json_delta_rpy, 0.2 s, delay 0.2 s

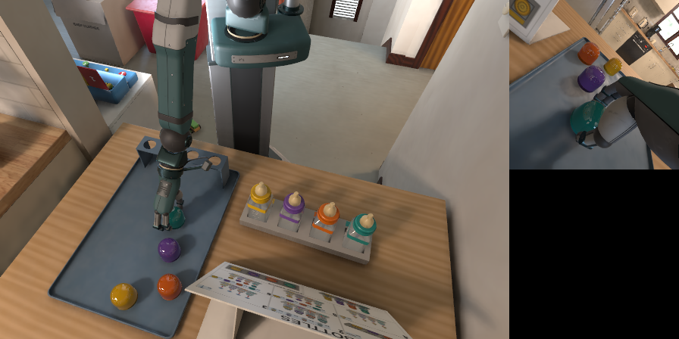R 556 -271 29, 0 0 -100, 86 -50 0, 52, tips 15 13 124, 21 81 126, 4 80 125. Base. Camera 1001 -118 812, -59 10 -80, 14 99 2

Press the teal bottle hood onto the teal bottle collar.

{"arm": {"position": {"x": 1.7, "y": 2.0, "z": 6.9}, "rotation": {"roll": 0.0, "pitch": 0.0, "yaw": 0.2}, "grip": 0.34, "thumb": {"thumb_x": 0.4, "thumb_y": 1.5, "thumb_z": 0.1}, "index": {"index_x": 0.0, "index_y": -2.4, "index_z": -0.1}, "middle": {"middle_x": -0.1, "middle_y": -3.2, "middle_z": -0.5}}}
